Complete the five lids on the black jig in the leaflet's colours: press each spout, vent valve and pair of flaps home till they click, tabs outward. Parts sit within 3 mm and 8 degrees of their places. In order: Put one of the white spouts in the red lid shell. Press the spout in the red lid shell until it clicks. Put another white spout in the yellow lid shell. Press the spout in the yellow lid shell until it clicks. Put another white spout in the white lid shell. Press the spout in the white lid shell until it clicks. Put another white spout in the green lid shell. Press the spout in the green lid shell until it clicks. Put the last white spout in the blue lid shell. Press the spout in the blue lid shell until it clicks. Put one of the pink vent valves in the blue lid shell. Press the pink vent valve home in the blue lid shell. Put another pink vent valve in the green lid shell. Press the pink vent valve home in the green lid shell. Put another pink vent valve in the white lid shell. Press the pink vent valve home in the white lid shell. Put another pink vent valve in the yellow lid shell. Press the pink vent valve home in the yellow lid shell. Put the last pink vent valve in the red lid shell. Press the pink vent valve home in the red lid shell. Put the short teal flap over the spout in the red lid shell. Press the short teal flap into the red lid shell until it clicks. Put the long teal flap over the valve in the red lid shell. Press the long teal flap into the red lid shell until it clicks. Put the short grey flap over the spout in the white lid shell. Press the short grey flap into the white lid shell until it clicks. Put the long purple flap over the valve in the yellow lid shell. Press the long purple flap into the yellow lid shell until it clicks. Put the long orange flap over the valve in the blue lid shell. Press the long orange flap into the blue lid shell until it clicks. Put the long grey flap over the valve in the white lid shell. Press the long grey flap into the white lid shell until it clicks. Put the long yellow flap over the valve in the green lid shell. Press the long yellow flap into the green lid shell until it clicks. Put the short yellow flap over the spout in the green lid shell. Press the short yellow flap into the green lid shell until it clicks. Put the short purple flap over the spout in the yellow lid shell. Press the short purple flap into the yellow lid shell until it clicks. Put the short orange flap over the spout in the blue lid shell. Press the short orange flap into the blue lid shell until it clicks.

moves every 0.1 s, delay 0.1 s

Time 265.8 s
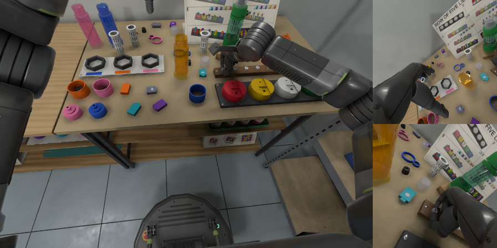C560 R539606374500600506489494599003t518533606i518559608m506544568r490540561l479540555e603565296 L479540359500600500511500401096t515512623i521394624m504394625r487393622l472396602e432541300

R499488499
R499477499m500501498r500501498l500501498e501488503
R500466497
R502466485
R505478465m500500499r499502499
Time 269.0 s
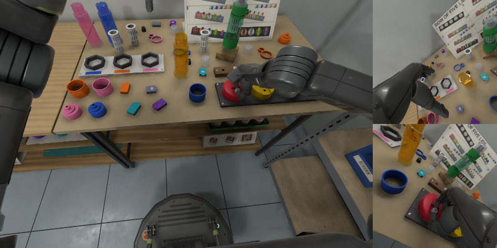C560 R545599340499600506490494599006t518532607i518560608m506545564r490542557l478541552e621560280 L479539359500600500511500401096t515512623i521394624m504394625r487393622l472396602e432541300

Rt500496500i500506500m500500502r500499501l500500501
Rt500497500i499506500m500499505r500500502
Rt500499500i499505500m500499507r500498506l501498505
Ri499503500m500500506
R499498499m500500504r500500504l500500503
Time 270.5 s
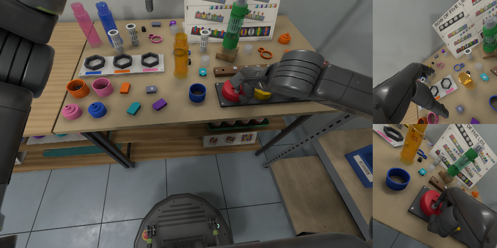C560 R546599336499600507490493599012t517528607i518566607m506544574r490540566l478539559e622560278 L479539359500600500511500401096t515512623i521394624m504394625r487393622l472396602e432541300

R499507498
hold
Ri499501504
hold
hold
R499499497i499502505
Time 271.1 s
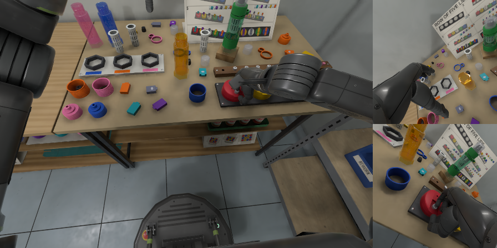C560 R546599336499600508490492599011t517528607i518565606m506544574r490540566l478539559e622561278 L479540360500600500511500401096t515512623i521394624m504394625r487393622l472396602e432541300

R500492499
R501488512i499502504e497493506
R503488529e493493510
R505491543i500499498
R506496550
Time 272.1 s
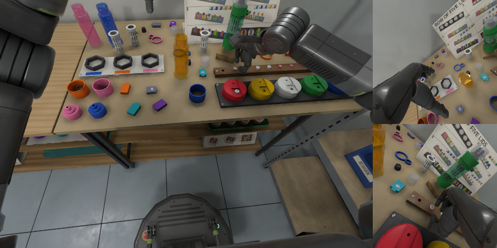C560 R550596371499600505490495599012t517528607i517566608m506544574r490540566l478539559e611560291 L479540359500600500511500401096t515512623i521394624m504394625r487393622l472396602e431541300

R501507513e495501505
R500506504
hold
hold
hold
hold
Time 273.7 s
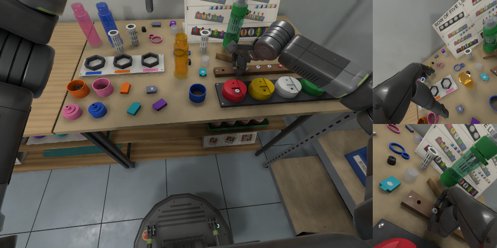C560 R551606375499600506490494599009t517530606i518563608m506544574r490540566l478539559e610563292 L479540359500600500511500401096t515512623i521394624m504394625r487393622l472396602e432541300

Rt500503500i500495500
Rt500502500i500495500
Rt500499500i501495500
Ri500498499
Rt501502499i501497498m500500497r500500497l501500498
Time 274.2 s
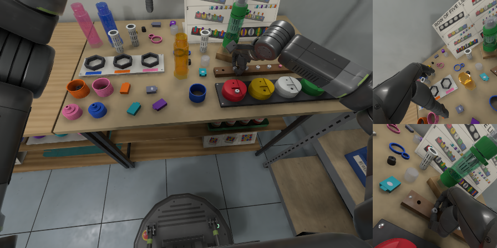C560 R551606375499600506490494599005t518531606i518558608m506544574r490540566l478539559e610563291 L479540359500600500511500401096t515512623i521394624m504394625r487393622l472396602e432541300

Ri500498498
Rt500504499i500496498m500500497r500500497l501500497
Ri501496498m500500497r500500497
Rm500500497l500500498
Rm500500497r500500497l500500498
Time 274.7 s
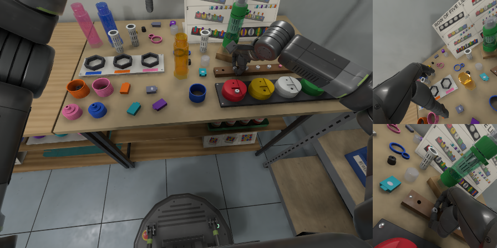C560 R551606375499600506490494599003t518533606i519559608m507544569r490540561l479539555e610564291 L479540359500600500511500401096t515512623i521394624m504394625r487393622l472396602e432541300

hold
R499495499m500500497r500501497l500501498
R499487499
R500475498
R503464495m500501499r500501499l500501499
R509465483
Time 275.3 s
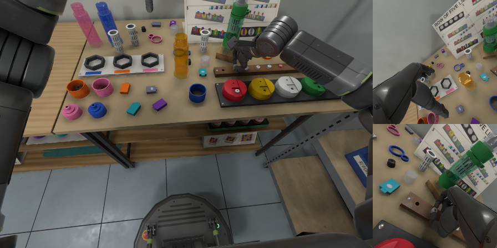C560 R551600374499600506490494599003t518533606i519559608m507544565r490541558l478540553e610561291 L479540359500600500511500401096t515512623i521394624m504394625r487393622l472396602e431541299

R519479466e525488476
R527494453
R531498448
R528499450
R524499457
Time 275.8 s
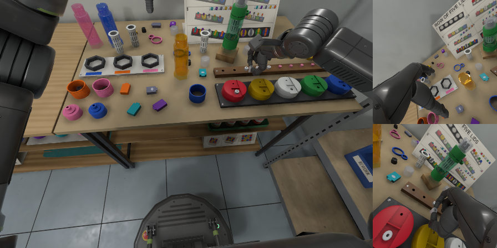C560 R562593356499600507490493599004t518533606i519559608m507545565r490542558l478541552e625557274 L479540359500600500511500401096t515512623i521394624m504394625r487393622l472396602e431541300

R518500466
R513501477
R507501486
hold
hold
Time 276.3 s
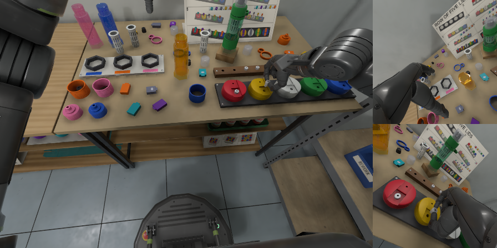C560 R570593343499600506490494599004t518533606i519559608m507545565r490542558l478541552e631554263 L479540360500600500511500401096t515512623i521394624m504394625r487393622l472396602e431541300

hold
R500505499
R501511498
R501513498
R499509499
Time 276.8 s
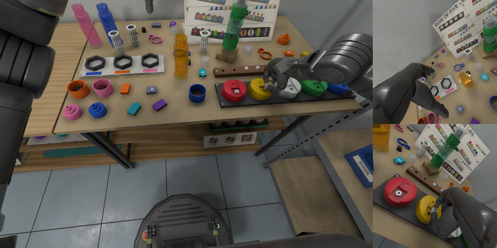C560 R570597343499600506490494599004t518533606i519559608m507545565r490542558l478541552e632555262 L479540360500600500511500401096t515512623i521394624m504394625r487393622l472396602e431541300

R499505499
hold
hold
hold
R499500499
R499502499t500502499i500497499
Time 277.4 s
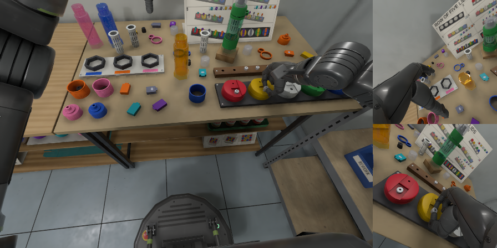C560 R570599343499600506490494599004t518533606i519559608m507545565r490542558l478541552e632555262 L479540360500600500511500401096t515512623i521394624m504394625r487393622l472396602e431541300

Rt500501500i500499500
Rt500499500i500501500
Rt500498500i500501500
Rt500498500i500502500
Rt500497500i500503500
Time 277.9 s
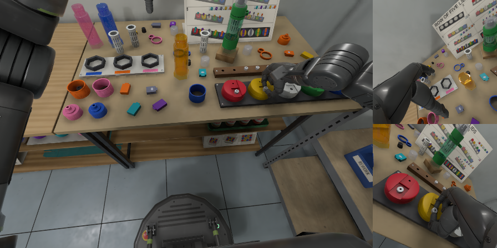C560 R570599343499600506490494599006t518531606i519560608m507545565r490542558l478541552e632555262 L479540360500600500511500401096t515512623i521394624m504394625r487393622l472396602e431541300

Rt500495501i499507501m500500502r500500501l500500501
Rt500497500i499507501m500499505r500498503
Rt500499500i499506501m500500506r500497504l501497503
Ri499504500m500500505r500499505l501497504
R499498500t500501500m500499504r500500504
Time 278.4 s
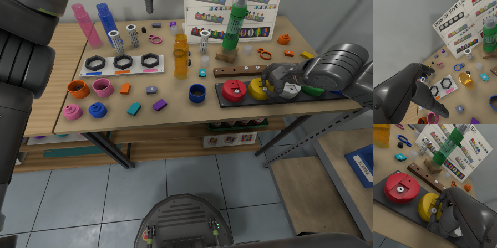C560 R570599343499600506490494599013t518528607i518567607m507544571r490539562l479538555e632555262 L479540360500600500511500401096t515512623i521394624m504394625r487393622l472396602e431541300

R499494499m500499503r500501503
R499490498i499501501r500500502l500500502
R499491493i500498501r500500502
R500494489
R500499488i500498500l500501501
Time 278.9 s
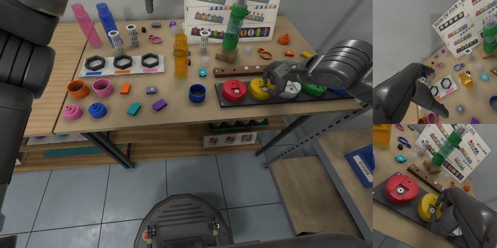C560 R570597340499600506490494599012t518528607i517567608m507543574r490540566l478538558e632555260 L479540360500600500511500401096t515512623i521394624m504394625r487393622l472396602e431541300

R500501491
R499505494m500500501
R500508497
R499509499
R499509499
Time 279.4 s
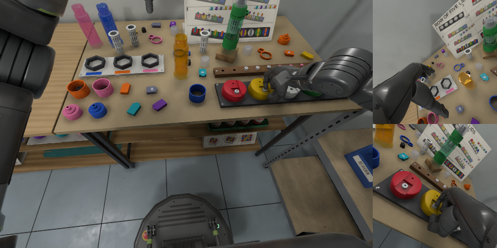C560 R571599339499600507490493599011t518528607i518565607m507543574r490540566l478539559e633555259 L479540360500600500511500401096t515512623i521394624m504394625r487393622l472396602e431541300

R499508498499500499500i500500501
hold
Ri500501503
Ri499501504
Ri499502505
R499502497
R500495497i499503505
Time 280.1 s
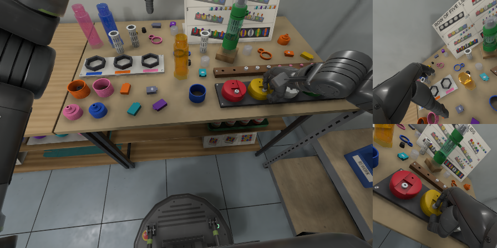C560 R571600339499600507490493599011t518528607i518564606m507543574r490540566l478539559e633555259 L479540360500600500511500401096t515512623i521394624m504394625r487393622l472396602e431541300

R498491505
R495488520
R491489535i500500499e486504533
R489493546e481505539
R488497551i501499498e477507541
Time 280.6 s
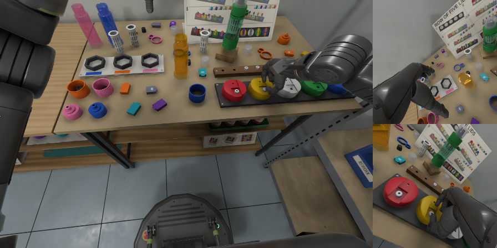C560 R568596348500600505490495599012t518528607i517567610m507543574r490540566l478539559e628556270 L479540359500600500511500401096t515512623i521394624m504394625r487393622l472396602e431541300

R487498552i500499499e474507540
R488499549i500499499
R490499543
R493502532
R495506518
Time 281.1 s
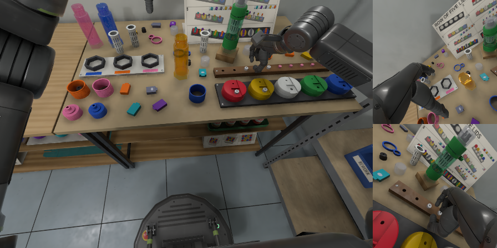C560 R563596373500600505490495599011t518528607i517566608m507543574r490540566l478539559e615559287 L479540359500600500511500401096t515512623i521394624m504394625r487393622l472396602e431541300

R498507507
R499505501
hold
hold
hold
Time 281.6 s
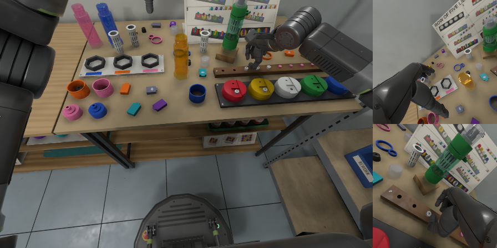C560 R562599376500600505490495599011t518528607i517566608m507543574r490540566l478539559e614560288 L479540359500600500511500401096t515512623i521394624m504394625r487393622l472396602e431541300

R499506499
R500514498501500501500
R500518498
R500515499
R499509499
hold
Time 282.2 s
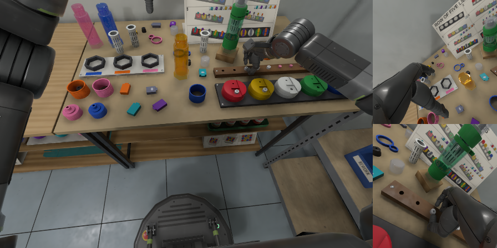C560 R562606376499600506490494599011t518528607i517566608m507543574r490540566l478539559e615563287 L479540359500600500511500401096t515512623i521394624m504394625r487393622l472396602e431541300

hold
Rt500502500i500497500
Rt500504500i501495500
Ri501495500
Rt500503500i501495500
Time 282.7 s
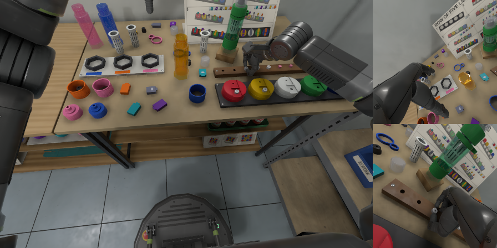C560 R562606376499600506490494599005t518532606i518561608m507543574r490540566l478539559e615563287 L479540360500600500511500401096t515512623i521394624m504394625r487393622l472396602e431541300

Ri500495500
Rt500498500i500499499
Rt500500499i500498498m500500498r500501499
R499499499t501502499i501497498m500500497r500500497l501501497
Rm500500497
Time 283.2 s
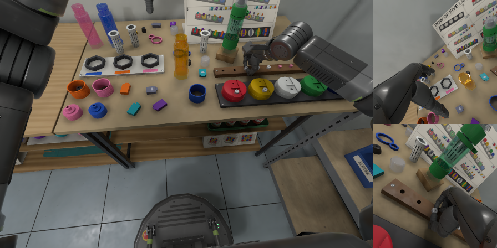C560 R562606376499600506490494599004t518532605i518559607m507543573r490540565l479539558e615563287 L479540359500600500511500401096t515512623i521394624m504394625r487393622l472396602e431541300

Rt500503499i500497499m500500497r500500497
Ri501496499m500500497r500500497l500500498
Rm500500497r500500497l500500498
Ri501495498m500500497r500500497l500500498
hold
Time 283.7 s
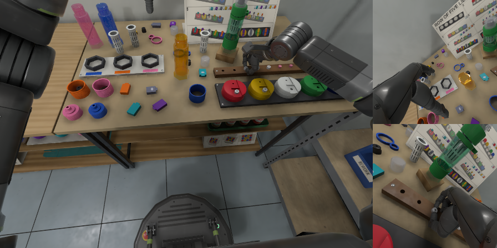C560 R562606376499600506490494599003t518533606i519559608m507544568r490540560l479540554e615563287 L479540359500600500511500401096t515512623i521394624m504394625r487393622l472396602e431541300

R499495499t500502499m500500497r500501498l500501498
R499488499
R500476499
R501466498m500501499r499501499e501486502
R510466489
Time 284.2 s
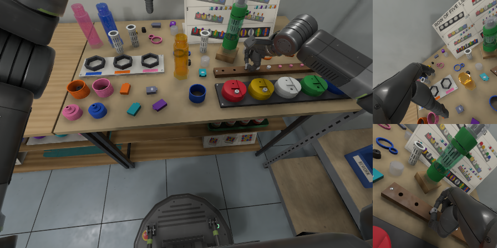C560 R562598376499600506490493599003t518533606i519559608m507544565r490541558l478541552e615560287 L479540359500600500511500401096t515512623i521394624m504394625r487393622l472396602e431541300

R524478476
R536491465
R540497461
R540499460
R539499461
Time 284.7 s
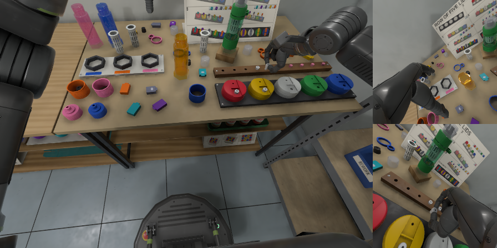C560 R579593360499600507490493599003t518533606i519559608m507544564r490542558l478541552e628556269 L479540359500600500511500401096t515512623i521394624m504394625r487393622l472396602e431541300

R536499464
R531498468
R524499475
R516500483
R509501491
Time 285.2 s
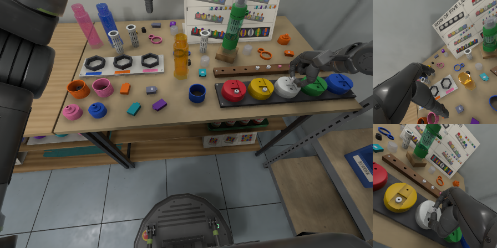C560 R594593346499600507490493599003t518533606i519559608m507544564r490542558l478541552e635551250 L479540360500600500511500401096t515512623i521394624m504394625r487393622l472396602e431541300

R503500496
hold
hold
hold
R500505498
R501511498
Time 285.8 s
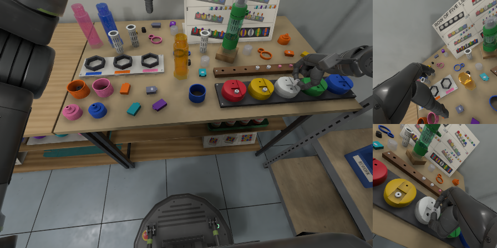C560 R595594345499600506490494599003t518533606i519559608m507544564r490542558l478541552e636550249 L479540360500600500511500401096t515512623i521394624m504394625r487393622l472396602e431541300

R501513498
R500510499
hold
hold
hold
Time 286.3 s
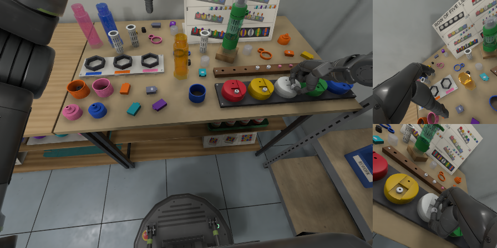C560 R595599345499600506490494599003t518533606i519559608m507544564r490542558l478541552e636551248 L479540360500600500511500401096t515512623i521394624m504394625r487393622l472396602e431541300

R499500499
R499502499t499502499i500497498r500501500
Rt500501500i500499500r500501500
Rt500499500i500501500r500499500
Rt500498500i500501500r500499500
Rt500498500i500502500
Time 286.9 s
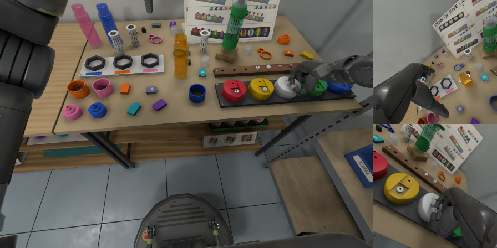C560 R595599345499600506490494599006t518532606i518560608m507544564r490541558l478541552e636551249 L479540360500600500511500401096t515512623i521394624m504394625r487393622l472396602e431541300

Rt500497500i500502500
Rt500495500i500506500m500500502r500500501l500500501
Rt499497500i499506500m500499505r500500502
Ri499506500m500499507r500501504l501497503
Rt500501500m500500506r500500504l501497504
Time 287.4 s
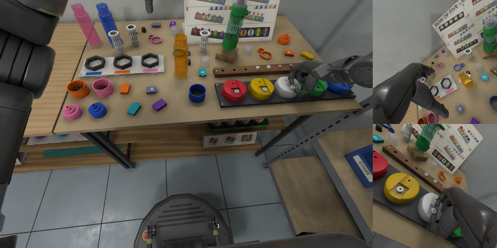C560 R595599345499600506490494599012t517528606i518566608m507543569r490541560l478540554e636551249 L479540360500600500511500401096t515512623i521394624m504394625r487393622l472396602e431541300

R499498499t500501500m500500504r500500504
R499494499r500500502
R499490498i500499500m500500502r500500502l500500501
R499491493i500498500r500500502l500500501
R500494489500500499500i500498500
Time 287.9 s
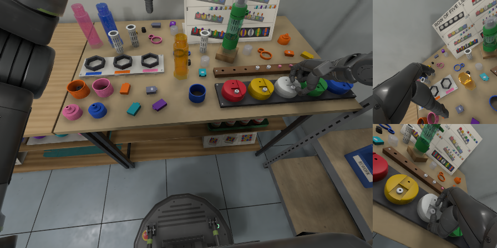C560 R595597344499600506490494599012t517528606i517567608m507544574r490541564l479538558e636550248 L479540360500600500511500401096t515512623i521394624m504394625r487393622l472396602e431541300

R500498488r500499501l501501501
R500501490i500499500r500499501
R500505494l500501501
R499508497
R499509499l500500501
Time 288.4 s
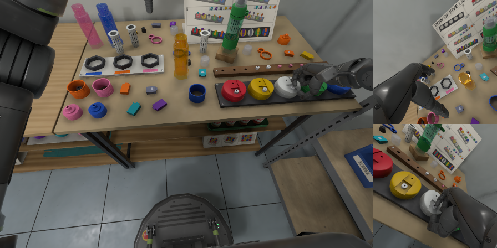C560 R595599341500600506490494599011t517529606i517566607m507544574r490540566l479539559e636549245 L479540360500600500511500401096t515512623i521394624m504394625r487393622l472396602e431541300

R499508499
R499507498
hold
Ri499502503
Ri499502504
hold
R499501498i499503505
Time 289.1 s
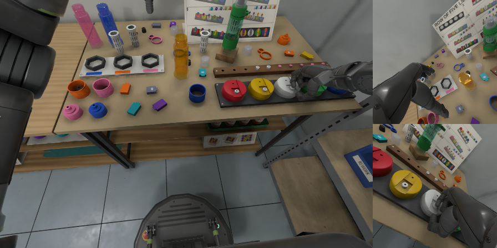C560 R596600342499600508490492599011t517529606i518564605m507544574r490540566l479539560e637549245 L479540360500600500511500401096t515512623i521394624m504394625r487393622l472396602e431541300

R500494498
R495489506
R487487520i499503503
R477489535i500500499
R473495544i500498498e484514552
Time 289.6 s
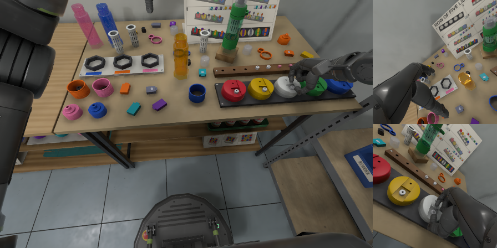C560 R591596349499600506490494599012t517529606i517568610m507544574r490540566l479539560e634552254 L479540360500600500511500401096t515512623i521394624m504394625r487393622l472396602e431541300

R470497548
R470497549
R471498546i500500499
R475499541i500500499
R481502530
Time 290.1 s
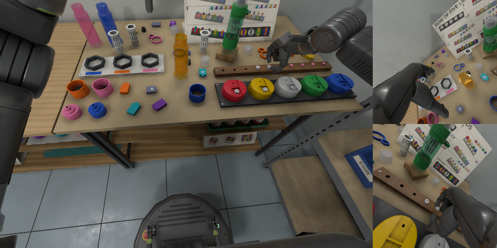C560 R577595372499600505490495599011t517529606i517566608m507544574r490540566l479539560e622558279 L479540359500600500511500401096t515512623i521394624m504394625r487393622l472396602e431541300

R488506517
R495507507
R499504501
hold
R499499499
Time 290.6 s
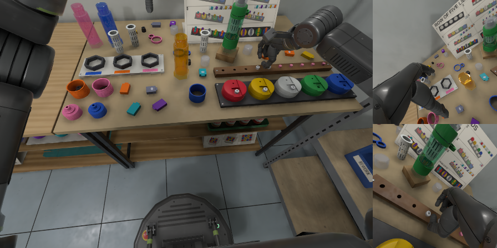C560 R574598377500600506490494599011t517529606i517566608m507544574r490540566l479539560e618559283 L479540359500600500511500401096t515512623i521394624m504394625r487393622l472396602e431541300

hold
R499500499
R499503499
R499508499500499500500
R499513500
R499515500
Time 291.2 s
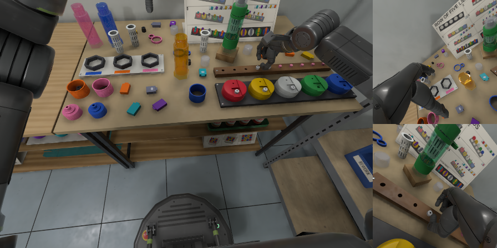C560 R574602377499600506489494599011t517529606i517566608m507544574r490540566l479539560e618561283 L479540359500600500511500401096t515512623i521394624m504394625r487393622l472396602e431541300

R499513499
R499509499
R499504499
R499500499
hold
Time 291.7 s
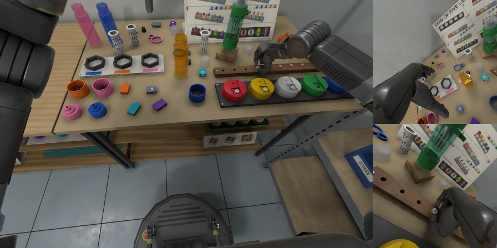C560 R574606377499600506489494599011t517529606i517566608m507544574r490540566l479539560e618562283 L479540359500600500511500401096t515512623i521394624m504394625r487393622l472396602e431541300

Rt500502501i500497500
Rt500504501i500495500
hold
Rt500503500i500495500
Rt500497500i500495500
Ri500495500
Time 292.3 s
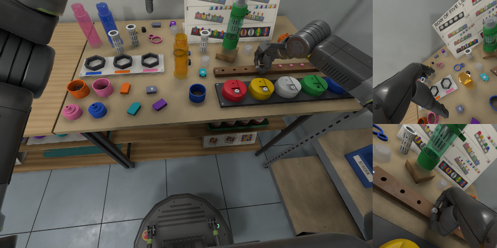C560 R574606377499600506489494599005t517532606i518560608m507544574r490540566l479539560e618562283 L479540359500600500511500401096t515512623i521394624m504394625r487393622l472396602e431541300

Rt501500500i500499499
Rt501504499i501499498m500500498r500500498l500501498
Rm500500497r500500497l501500497
Rt500504499i500497499m500500497r500500497l501500497
Rt500502500i500496499m500500497r500500497l501501497
